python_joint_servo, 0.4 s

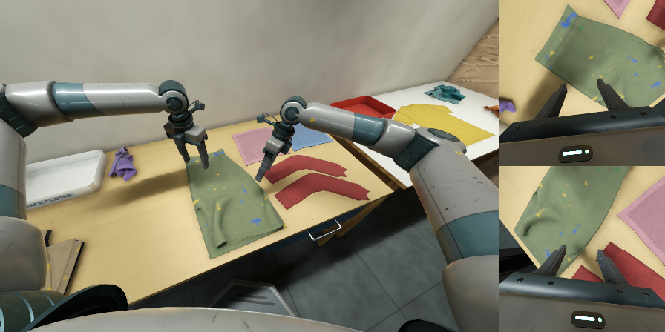R joints 79 26 -82 100 -86 82 8, 552 -10 901, -16 28 -95, 89 -38 -26, 77. L joints 98 48 -102 114 92 -83 48, 554 251 931, 0 0 -100, -29 -96 0, 76. Torso joints 679. Base. Head 5 48. Camera 135 8 1402, 66 6 -75, 9 -100 0
right.servo_j([1.378, 0.448, -1.423, 1.753, -1.495, 1.435, 0.141])
right.gripper.move(0.077)
left.servo_j([1.717, 0.845, -1.774, 1.987, 1.614, -1.443, 0.833])
left.gripper.move(0.076)
torso.move(0.679)
base.move(0.000, 0.000, 0.000)
head.move(0.089, 0.838)

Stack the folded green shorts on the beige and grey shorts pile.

right.servo_j([1.430, 0.366, -1.461, 1.749, -1.553, 1.494, -0.046])
left.servo_j([1.701, 0.871, -1.774, 2.095, 1.590, -1.445, 0.663])
